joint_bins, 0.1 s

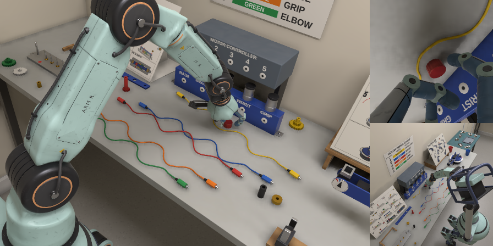R joints 14 18 107 26 20 -36, 548 -109 21, 44 0 -90, 90 2 44, 50, tips 0 29 103, 31 17 147, -31 18 146. Torso joints 118. Base. Camera -253 -500 729, 63 44 -64, 62 -78 8

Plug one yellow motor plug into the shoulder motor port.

128 128 128 128 128 128 91 128 128 128 128 128 128 128 128 128 128 128 128 128
